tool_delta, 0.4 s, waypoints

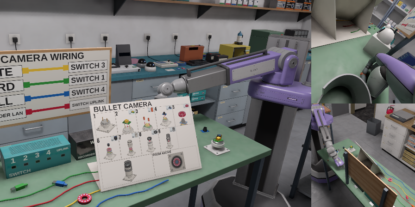R 21 608 1209, 8 99 -9, -74 0 -67, 0, tips 18 38 103, 19 56 103, 7 32 75, -8 28 68, -17 31 59. Base. Camera 604, 3 35 94, 100 -8 0

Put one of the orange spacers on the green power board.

R501500490t500504498i500497499m500500497r500501497l500500500 B500500500
